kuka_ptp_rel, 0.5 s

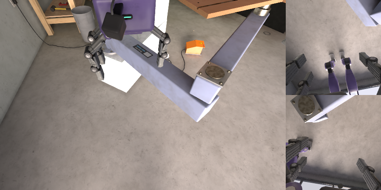R joints -46 99 97 99 105 -101 15, 468 -493 942, 0 0 -100, 0 -100 0, 128. L joints 135 55 -69 115 106 -96 90, 494 -21 921, 2 -1 -100, -3 -100 1, 128. Torso joints 234. Camera 230 -10 1150, 60 -9 -79, -15 -99 0

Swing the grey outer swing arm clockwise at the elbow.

R: PTP_REL {A1 2.78, A2 0.02, A3 3.92, A4 -6.45, A5 -1.00, A6 -8.09, A7 -4.77}
L: PTP_REL {A1 0.34, A2 -14.88, A3 -3.49, A4 -9.94, A5 -10.86, A6 4.97, A7 -7.74}
